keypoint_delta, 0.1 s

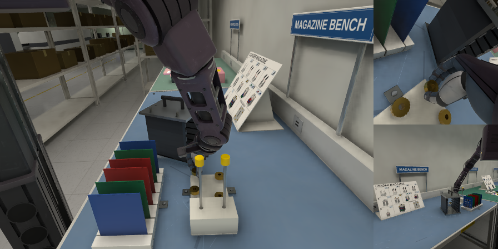R 6 376 489, 0 100 0, -34 0 94, 20, tips 13 22 105, 20 55 106, 6 55 106, -8 34 48, -18 34 43. Base. Camera 415, -2 43 90, 100 6 0

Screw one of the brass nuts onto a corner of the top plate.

R500447502496499515503499486t501516496i499493498m500492497r499501499l500500500 B500500500
